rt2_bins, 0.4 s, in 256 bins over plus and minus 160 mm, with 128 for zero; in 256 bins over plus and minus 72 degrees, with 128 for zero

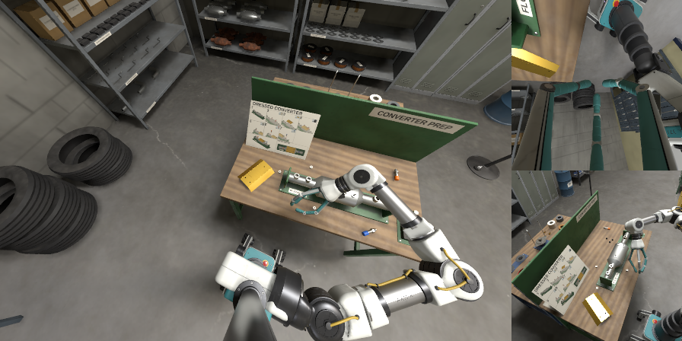R 358 -53 250, -40 54 -74, -89 -3 46, 26, tips 0 -19 200, 17 10 200, -17 10 200. Base. Camera 98 18 990, 41 19 -89, 41 -91 -1

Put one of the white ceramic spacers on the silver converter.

0 167 83 107 102 107 137 216 128 128 128 128 128 128 128 128 128 128 128 128
